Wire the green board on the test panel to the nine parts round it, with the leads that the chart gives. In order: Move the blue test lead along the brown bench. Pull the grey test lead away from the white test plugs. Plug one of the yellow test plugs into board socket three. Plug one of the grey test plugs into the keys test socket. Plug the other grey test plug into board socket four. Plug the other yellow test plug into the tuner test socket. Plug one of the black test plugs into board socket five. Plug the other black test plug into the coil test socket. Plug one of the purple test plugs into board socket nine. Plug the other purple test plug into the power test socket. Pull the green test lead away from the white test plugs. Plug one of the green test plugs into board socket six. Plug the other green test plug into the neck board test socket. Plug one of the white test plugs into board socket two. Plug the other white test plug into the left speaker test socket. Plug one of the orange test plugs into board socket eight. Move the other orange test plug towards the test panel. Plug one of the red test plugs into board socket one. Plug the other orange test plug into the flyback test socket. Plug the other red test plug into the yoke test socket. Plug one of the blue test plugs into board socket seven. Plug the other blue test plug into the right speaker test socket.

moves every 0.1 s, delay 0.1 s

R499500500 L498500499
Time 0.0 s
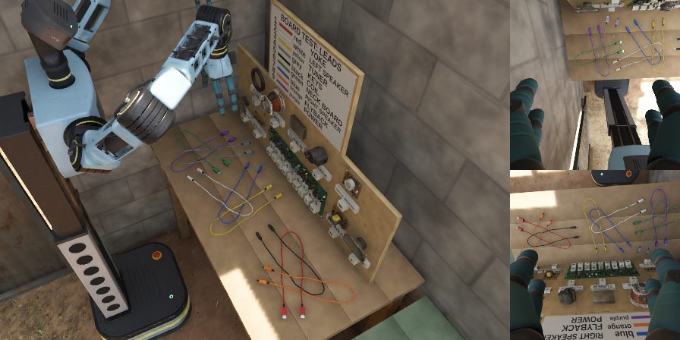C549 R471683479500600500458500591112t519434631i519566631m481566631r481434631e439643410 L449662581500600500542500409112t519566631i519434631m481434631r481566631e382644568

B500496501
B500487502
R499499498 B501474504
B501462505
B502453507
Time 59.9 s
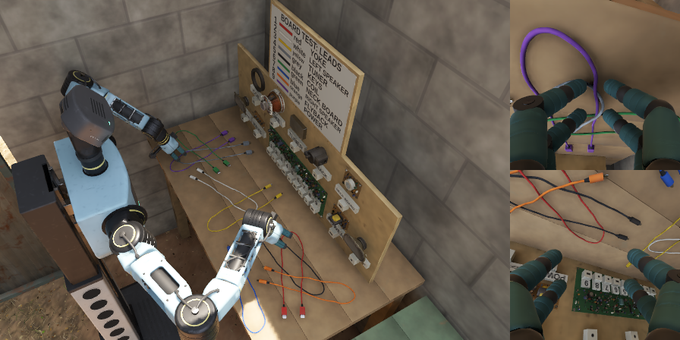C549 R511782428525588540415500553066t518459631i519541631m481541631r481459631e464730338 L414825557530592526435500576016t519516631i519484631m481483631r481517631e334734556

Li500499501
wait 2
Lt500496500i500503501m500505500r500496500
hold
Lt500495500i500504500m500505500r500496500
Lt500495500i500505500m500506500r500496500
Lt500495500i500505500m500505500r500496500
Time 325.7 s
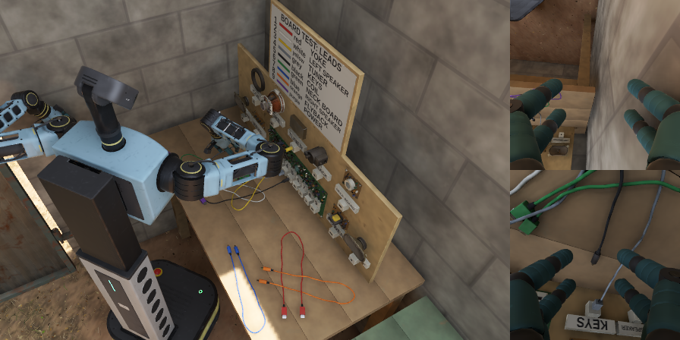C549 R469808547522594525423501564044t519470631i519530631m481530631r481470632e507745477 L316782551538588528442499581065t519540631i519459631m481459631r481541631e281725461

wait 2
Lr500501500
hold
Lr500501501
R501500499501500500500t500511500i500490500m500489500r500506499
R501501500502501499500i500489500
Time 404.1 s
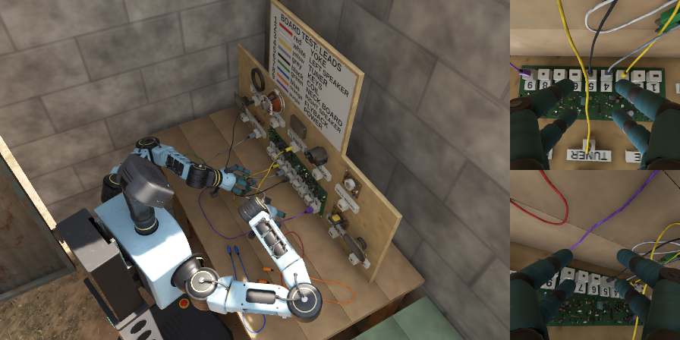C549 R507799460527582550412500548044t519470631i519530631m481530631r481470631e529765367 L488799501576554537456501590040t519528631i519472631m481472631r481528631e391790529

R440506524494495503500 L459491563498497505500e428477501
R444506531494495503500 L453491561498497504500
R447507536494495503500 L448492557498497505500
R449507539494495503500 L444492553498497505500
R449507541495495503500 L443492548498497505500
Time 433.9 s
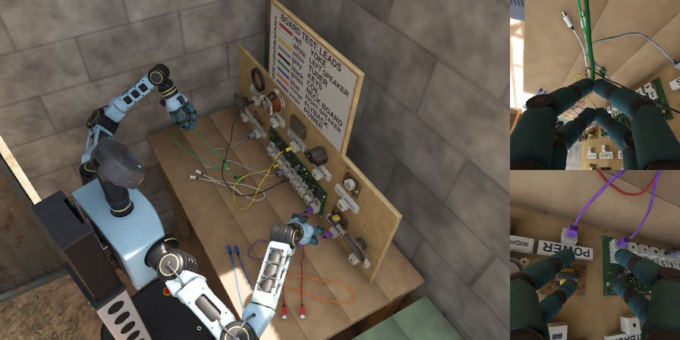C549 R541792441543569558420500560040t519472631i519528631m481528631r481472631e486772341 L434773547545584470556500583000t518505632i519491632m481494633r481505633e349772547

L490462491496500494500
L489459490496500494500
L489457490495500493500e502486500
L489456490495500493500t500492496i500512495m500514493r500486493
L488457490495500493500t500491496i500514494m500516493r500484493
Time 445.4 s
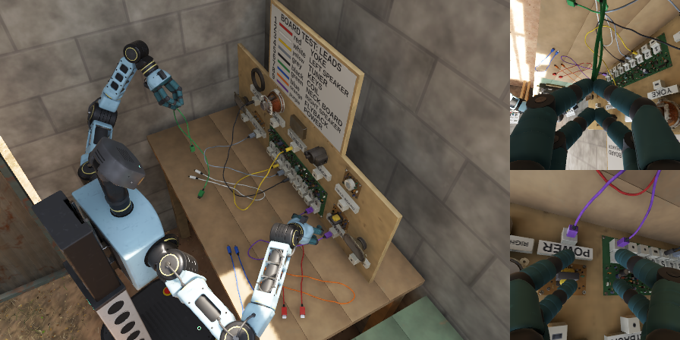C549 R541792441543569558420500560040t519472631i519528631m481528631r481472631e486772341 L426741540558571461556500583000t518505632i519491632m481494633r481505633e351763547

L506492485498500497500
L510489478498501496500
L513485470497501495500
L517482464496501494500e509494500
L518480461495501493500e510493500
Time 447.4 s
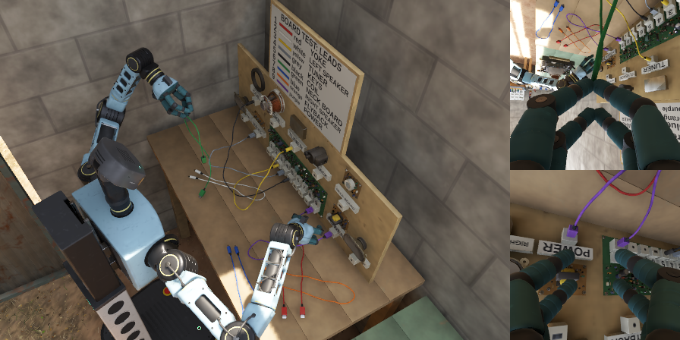C549 R541792441543569558420500560040t519472631i519528631m481528631r481472631e486773341 L439728515567558453558500582000t518505632i519492632m481494633r481505633e360760547

R499496499e501498501 L498496499e499496500
R499489499e501491501 L498490499e499489500
R499480499e501482501 L499481499e500481500
R499471500e501474501 L499472500e502473500
R499466500e502470502 L499466500e504468500
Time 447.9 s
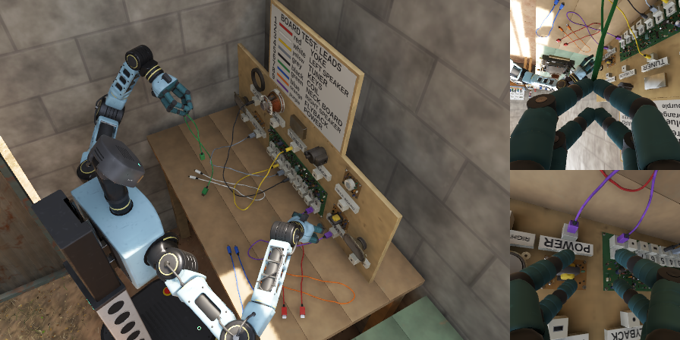C549 R541788441543569558420500560040t519472631i519528631m481528631r481472631e486771341 L439725515567558453558500582000t518505632i519492632m481494633r481505633e360757547

R499464500e502468502 L498464500e503466499
R499468500e501470501 L498468499e502470500
R499469500e501470501 L499469499e501470500
R499469500e500470500 L499470499e500470500
R499469499e500469500 L499469500e500470500
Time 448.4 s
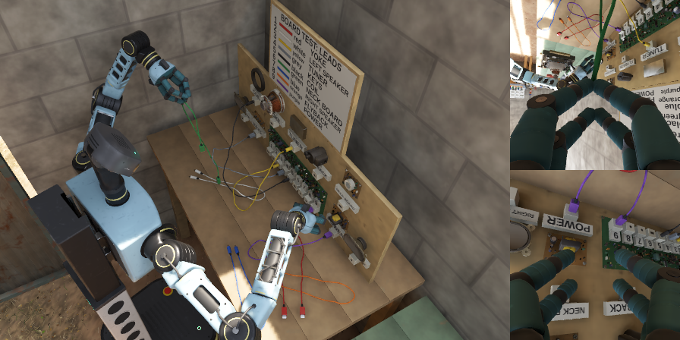C549 R541775441543569558420499560040t519472631i519528631m481528631r481472631e487759342 L439712515567558453558500582000t518505632i519492632m481494633r481505633e361745547

R499472499e500470500 L498473500e498472500
R498479499e499474499 L498479500e497478501
hold
hold
R499498500
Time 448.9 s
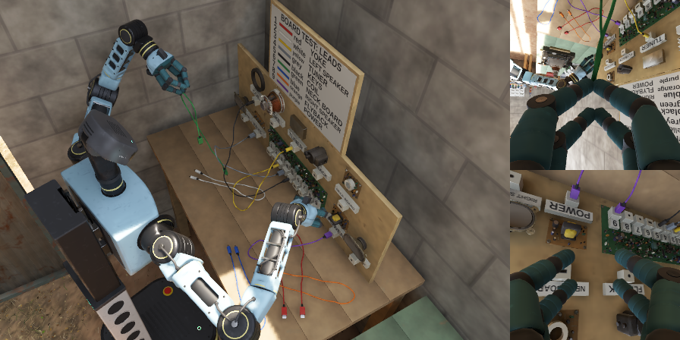C549 R541767441543569558420500560040t519472631i519528631m481528631r481472631e486748341 L439703515567558453558500582000t518505632i519492632m481494633r481505633e360735547

hold
hold
hold
hold
hold
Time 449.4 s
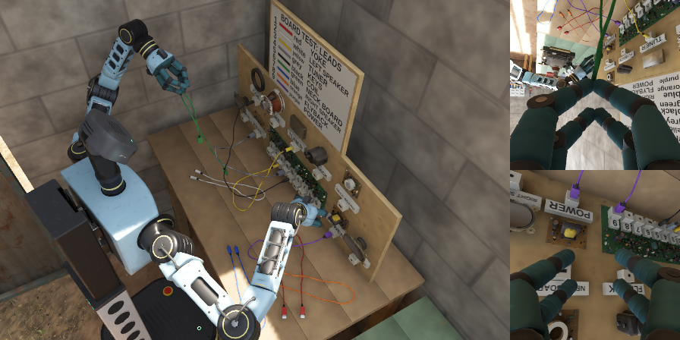C549 R541767441543569558420500560040t519472631i519528631m481528631r481472631e486748341 L439703515567558453558500582000t518505632i519492632m481494633r481505633e360735547

hold
hold
L500499498
L501499495
L504499492500500499500
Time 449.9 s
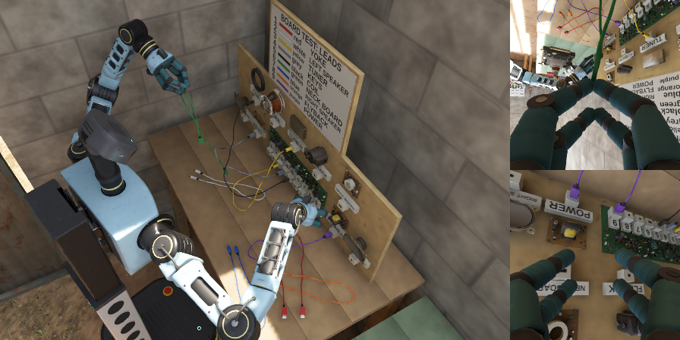C549 R541767441543569558420500560040t519472631i519528631m481528631r481472631e486748341 L439703514567558453558500582000t518505632i519492632m481494633r481505633e360734547

L506499488
L509499484499501498500
L512499480499501498500
L515499475498501497500
L518499471498501497500
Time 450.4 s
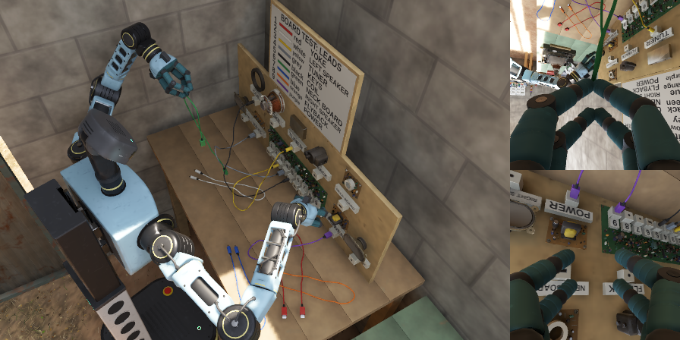C549 R541767441543569558420500560040t519472631i519528631m481528631r481472631e486748341 L443703509567556452558500581000t518505632i519492632m481494633r481505633e362734547

L521499467498501497500e517496498
L524499464498501497500e520495497
L528499462498501497500t500492496i500513494m500515493r500485493e523494496
L531499461498502497500t500491496i500514494m500517492r500484492e528493494
L534499461498502497500t500489495i500516492m500518491r500482491
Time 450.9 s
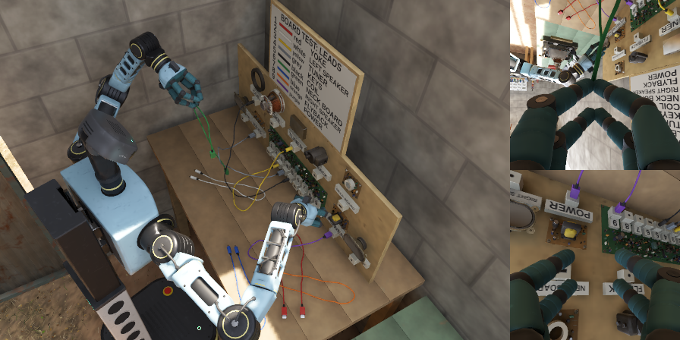C549 R541767441543569558420500560040t519472631i519528631m481528631r481472631e486748341 L451703497568553450559500581000t518505632i519492632m481494633r481505633e370732546

L536499462498502497500t500488494i500518491m500520489r500480489
L537499465i500519490m500521488r500479488
L538499467499501498500t500487493i500520490m500522488r500478488
L539499471499501499500
L540500474500502499500e533489482
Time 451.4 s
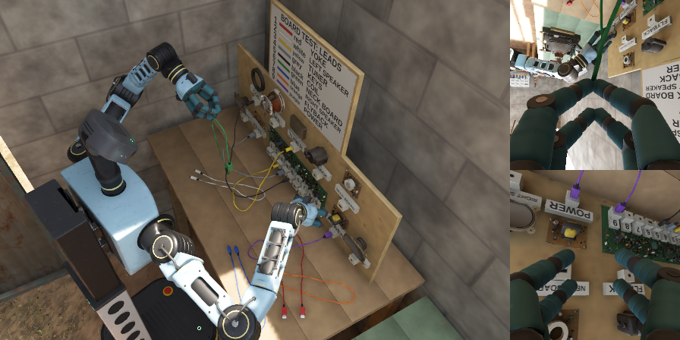C549 R541767441543569558420500560040t519472631i519528631m481528631r481472631e486748341 L467702482568551447561500579000t518504632i519492632m481495633r481505633e383729542

L540501479501502500500
L540500484501502500500
L539501488501501501500
L538502491501501501500
L536502494502501501500
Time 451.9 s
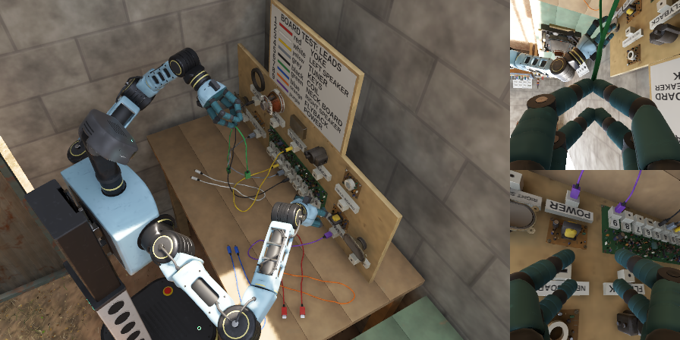C549 R541767441543569558420500560040t519472631i519528631m481528631r481472631e486748341 L483703474566552445564500577000t518504632i519492632m481495633r481505633e396725534

L535502497502501501500
L533502500502501501500
L532503502501501501500
L530503504501501501500
L528504505501501501500
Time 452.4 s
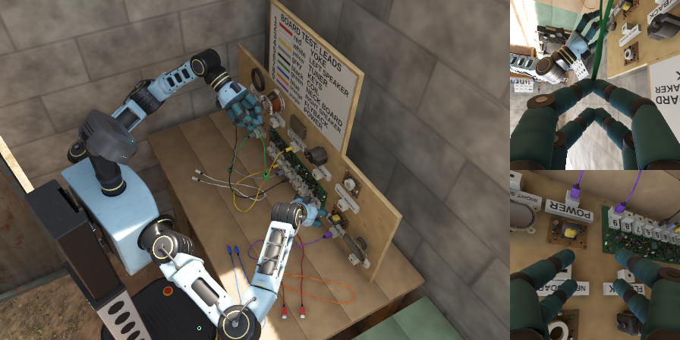C549 R541767440543569558420500560040t519472631i519528631m481528631r481472631e486748341 L497704473563555445566500575000t518504632i519492632m481495633r481505633e405722525

L525504506
L522503507501500501500
L520503507
L517502507501500501500
L515502506501500500500
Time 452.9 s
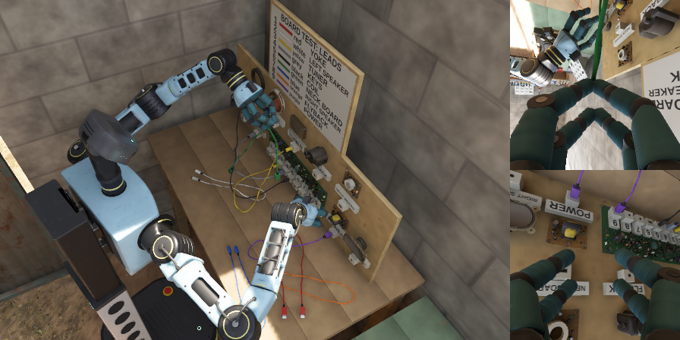C549 R541767441543569558420500560040t519472631i519528631m481528631r481472631e486748341 L507706475561556445567500574000t518504632i519492632m481495633r481505633e412720516

L512502505501500500500
L510501504501500500500
L507501503t500491496i500515493m500517492r500483492
L505500502t500493497i500511495m500513494r500487494
L503500502
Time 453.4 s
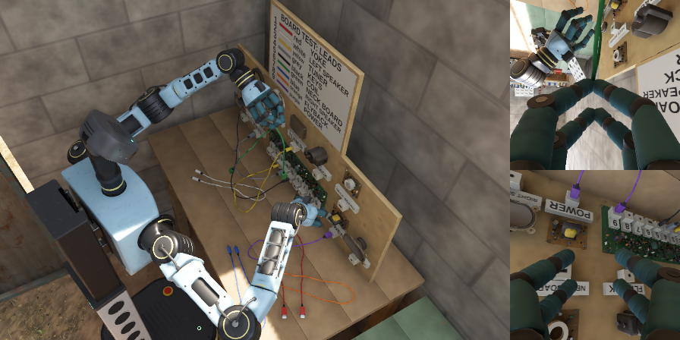C549 R541767441543569558420499560040t519472631i519528631m481528631r481472631e486748341 L512706477561557445567500574000t518504632i519492632m481495633r481505633e415718509

hold
hold
hold
hold
hold
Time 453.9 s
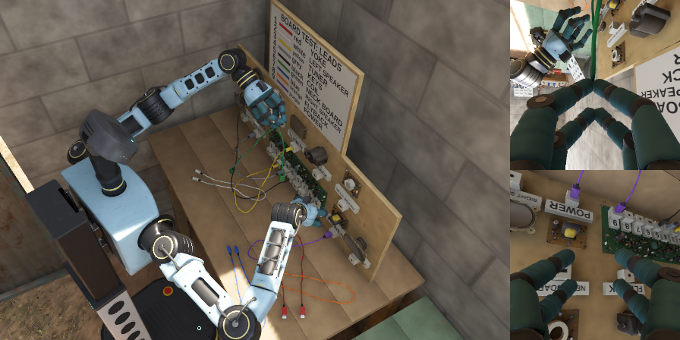C549 R541767441543569558420499560040t519472631i519528631m481528631r481472631e486748341 L513707478561557445567500574000t518504632i519492632m481494633r481505633e416717507

hold
hold
L497499500
hold
hold
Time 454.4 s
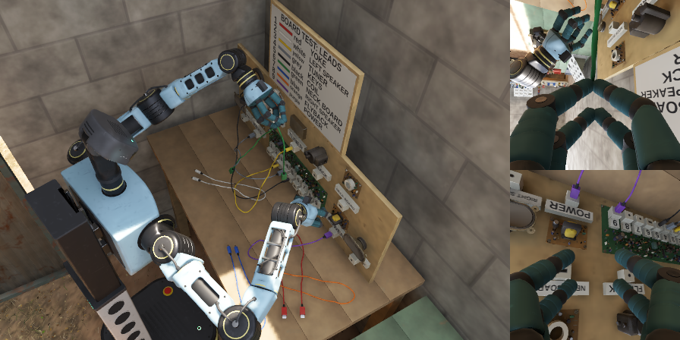C549 R541767441543569558420499560040t519472631i519528631m481528631r481472631e486748341 L513706478561557445567500574000t518504632i519492632m481494633r481505633e416717507

L497500500
hold
hold
hold
hold
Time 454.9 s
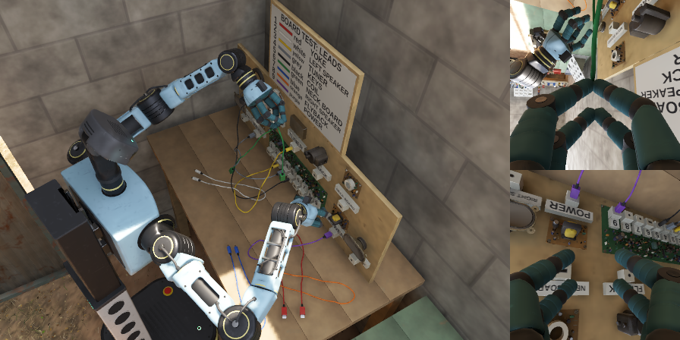C549 R541767441543569558420499560040t519472631i519528631m481528631r481472631e486748341 L513707478561557445567500574000t518504632i519492632m481494633r481505633e416718508

hold
hold
hold
hold
hold
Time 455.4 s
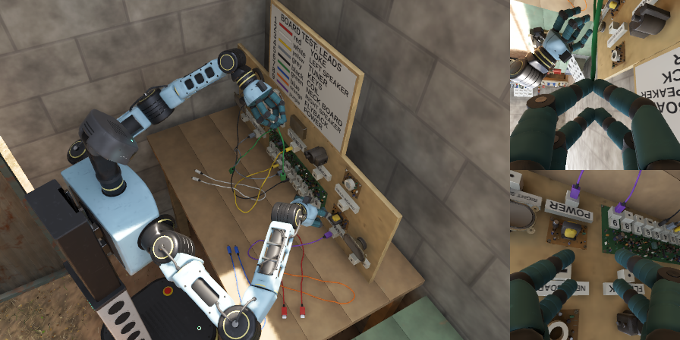C549 R541767441543569558420499560040t519472631i519528631m481528631r481472631e486748341 L513707478561557445567500574000t518504632i519492632m481494633r481505633e416718508

hold
hold
L496499501
L494498502
L490497504
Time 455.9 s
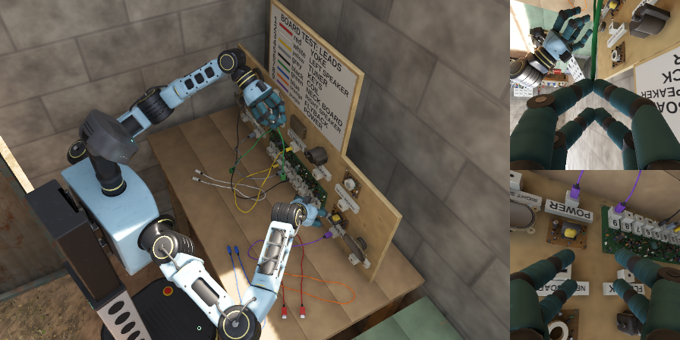C549 R541767440543569558420499560040t519472631i519528631m481528631r481472631e486748341 L513707478561557445567500574000t518504632i519492632m481494633r481505633e416718508

L486496506499500499500
L482496510499499499500e488504523
L478495512499499499500
L473494515499499498500m500514493r500486493
L469493516498499498500
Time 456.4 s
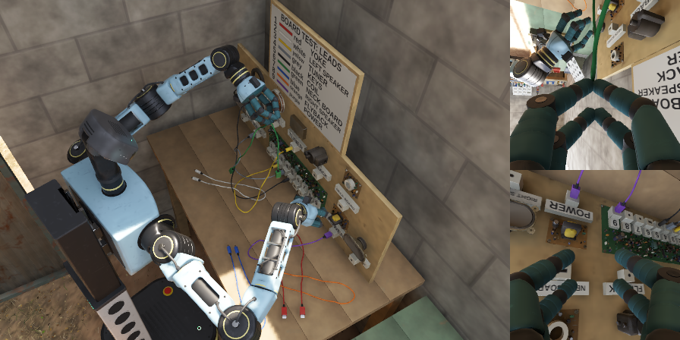C549 R541767441543569558420499560040t519472631i519528631m481528631r481472631e486748341 L508705481562556446566500575000t518504632i519492632m481494633r481505633e412719515

L465492519498498498500t500491496i500514494m500516492r500484492
L463491521498498498500t500490495i500515493m500518491r500483491
L461490523498498498500t500489495i500517492m500519490r500481490
L461491525498498498500t500488494i500518491m500521489r500480489
L461491528498498498500t500487494i500520490m500522488r500478488e471507525
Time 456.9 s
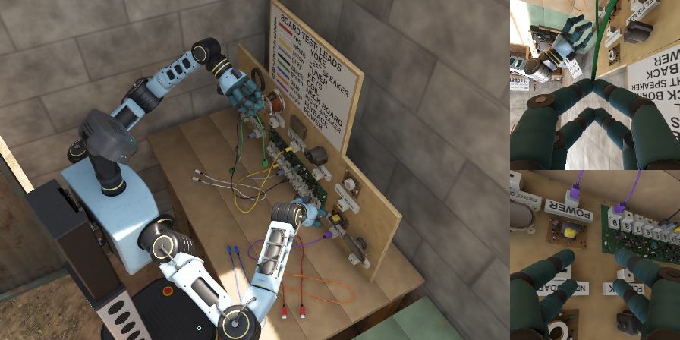C549 R541767441543569558420499560040t519472631i519528631m481528631r481472631e486748341 L495702489566553446564499577000t518504632i519492632m481494633r481505633e403723527

L463492530498498499500
L464493533499498499500
L466493535499498499500
L468494538500497499500
L470495540500497500500
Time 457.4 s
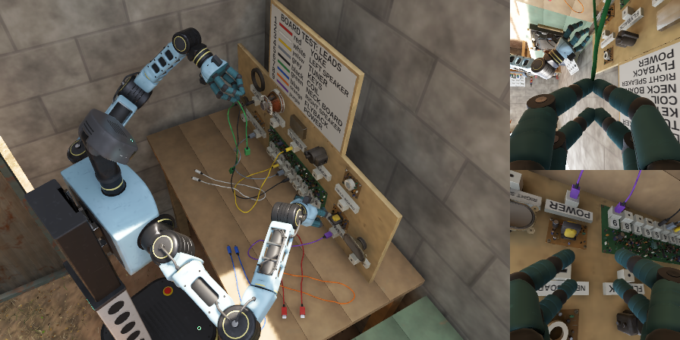C549 R541767441543569558420499560040t519472631i519528631m481528631r481472631e486748341 L483699500569550447561499579000t518504632i519492632m481495633r481505633e392726537

L471496542500497500500
L471496544500497500500e478502510
L472496545500497500500e479501508
L472496545500497500500e479500507
L474497542500497500500
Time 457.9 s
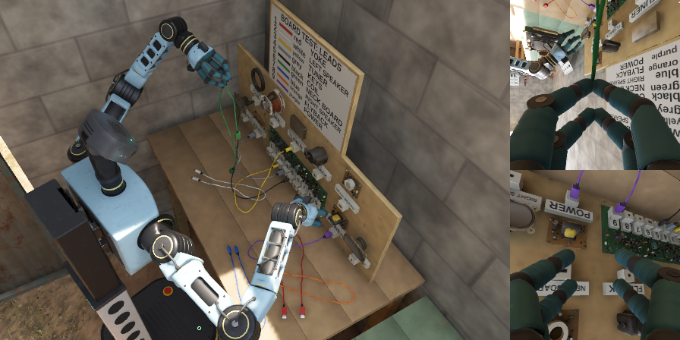C549 R541767441543569558420499560040t519472631i519528631m481528631r481472631e486748341 L472698516571550450558499582000t518504632i519492632m481495633r481505633e383728541

L476497539500497500500
L478497534
L480498530500498501500t500489495i500518492m500520490r500481490
L484498525t500488494i500519491m500521489r500479489
L487498520500498500500t500491495i500514493m500517492r500484492
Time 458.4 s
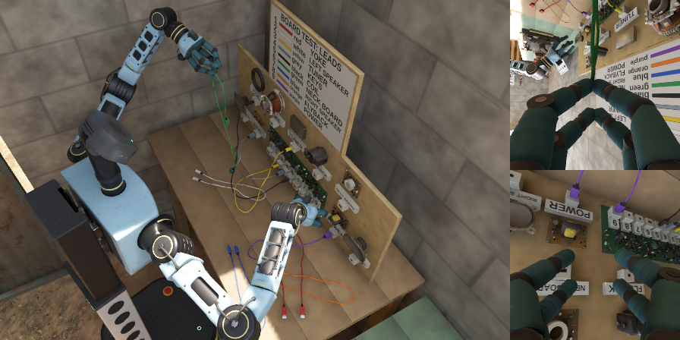C549 R541767441543569558420499560040t519472631i519528631m481528631r481472631e486748341 L463697532573550453555500584000t518504632i519492632m481495633r481505633e377728543

L490498515t500493497i500511495m500513494r500487494
L493499510
L495499506
hold
hold
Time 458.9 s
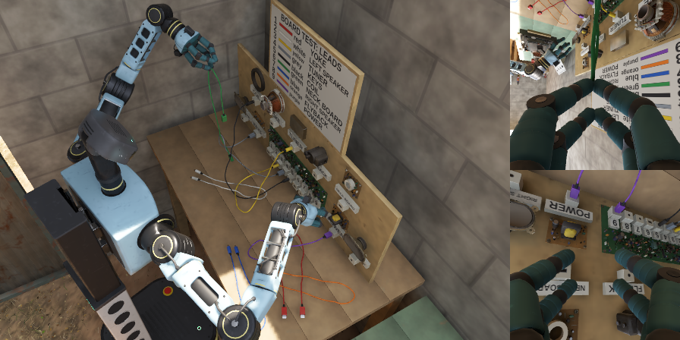C549 R541767441543569558420500560040t519472631i519528631m481528631r481472631e486748341 L460696538573550454554500584000t518504632i519491632m481494633r481505633e375728543

hold
hold
hold
hold
hold
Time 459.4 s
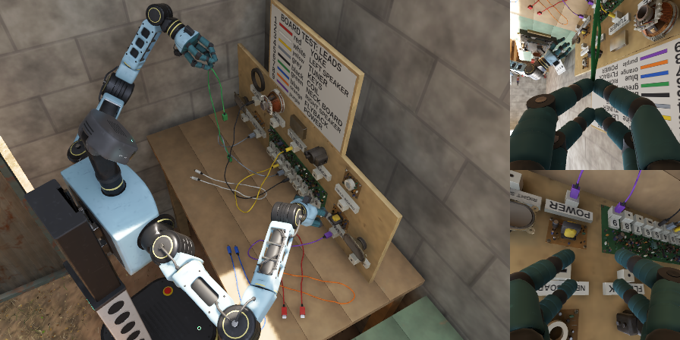C549 R541767441543569558420500560040t519472631i519528631m481528631r481472631e486748341 L460696538573550454553500584000t518504632i519491632m481494633r481505633e375728543

hold
hold
hold
hold
hold
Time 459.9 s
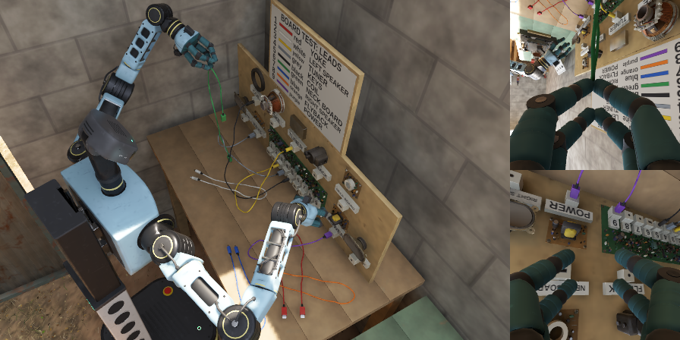C549 R541767441543569558420500560040t519472631i519528631m481528631r481472631e486748341 L460696538573550454553500584000t518504632i519491632m481494633r481505633e375728543

hold
hold
hold
hold
hold
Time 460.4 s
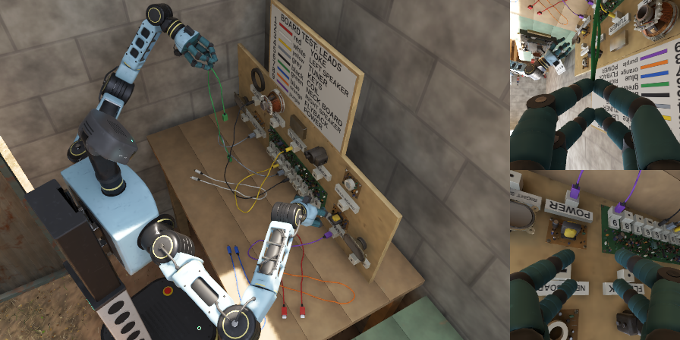C549 R541767441543569558420499560040t519472631i519528631m481528631r481472631e486748341 L460696538573550454553500584000t518504632i519491632m481494633r481505633e375728543

hold
R498500500500498500500
R496500500500495500500
R494500500499491500500
R491500500499486500500
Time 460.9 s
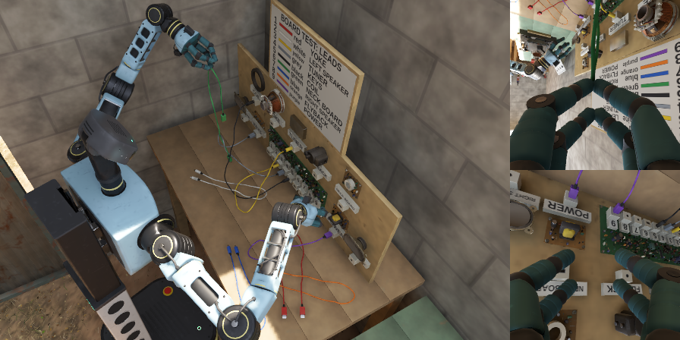C549 R540767441541569559418499558040t519472631i519528631m481528631r481472631e486748341 L460696538573550454553500584000t518504632i519491632m481494633r481505633e375728543

R489500501498482501500
R487500501498478501500
R486500501498476501500
R485500501499475501500
R485500501499475501500
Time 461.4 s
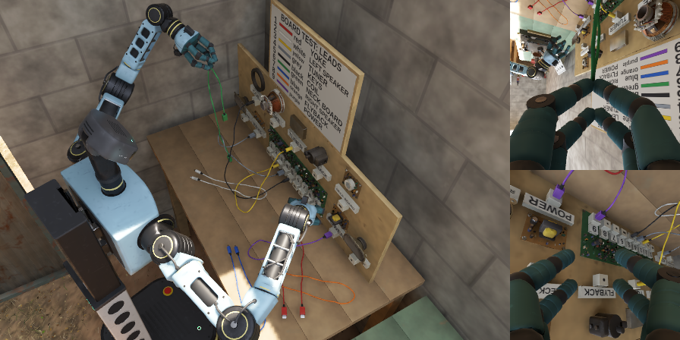C549 R536767441524572566406500535040t519472631i519528631m481528631r481472631e486748341 L460696538573550454553500584000t518504632i519491632m481494633r481505633e375728543

R485500501499475500500
R485500502498474500500
R485501502498475500500
R486501502498477500500
R487501501498480500500
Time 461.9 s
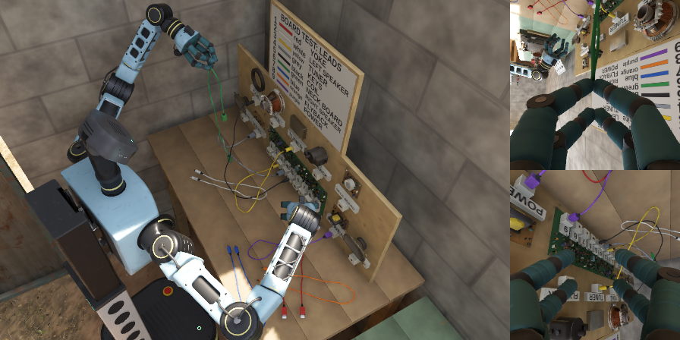C549 R530768442503573568400500505040t519472631i519528631m481528631r481472631e488747343 L460696538573550454553500585000t518504632i519491632m481494633r481505633e375728543

R489500500499484500500
R492500500499488500500
R495499500
hold
hold
